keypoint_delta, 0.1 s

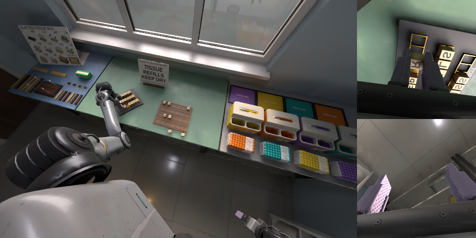R 346 765 -236, 0 100 0, -71 0 71, 94. L -448 790 461, 0 100 0, -54 0 84, 23. Base. Head 45 66. Camera 1652, 0 91 41, 100 0 0

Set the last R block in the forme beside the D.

R500500500 L500509500512500481488500519 B500500500 E500500
